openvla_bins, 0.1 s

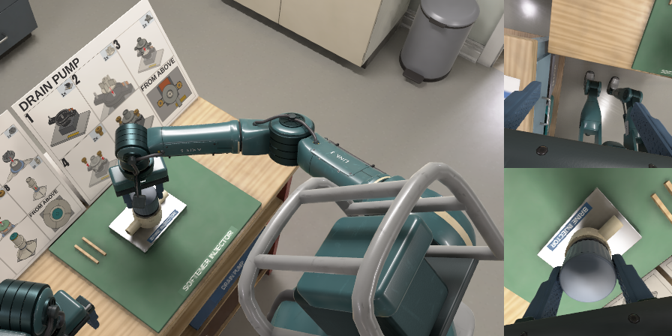R -236 65 1245, -5 53 84, -93 29 -24, 58. L -285 279 856, -4 54 84, 59 -67 46, 110. Base. Camera 1208, 5 -53 -84

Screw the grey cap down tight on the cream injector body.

128 128 128 126 152 164 121 128 128 128 128 128 128 255 128 128 128
